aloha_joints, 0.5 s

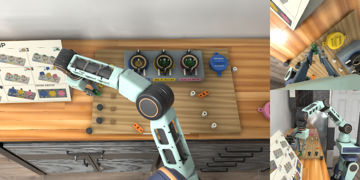R joints -19 46 43 71 -39 84 -3, 478 351 79, 6 -21 -98, 91 -39 14, 21. Torso joints 439. Base. Camera -56 187 1239, 42 -1 -91, -1 -100 1
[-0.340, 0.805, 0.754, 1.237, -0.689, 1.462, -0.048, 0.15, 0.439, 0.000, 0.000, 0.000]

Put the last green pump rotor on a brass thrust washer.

[0.017, 0.735, 0.884, 1.303, -0.618, 1.379, -0.476, 0.08, 0.440, 0.000, 0.000, 0.000]
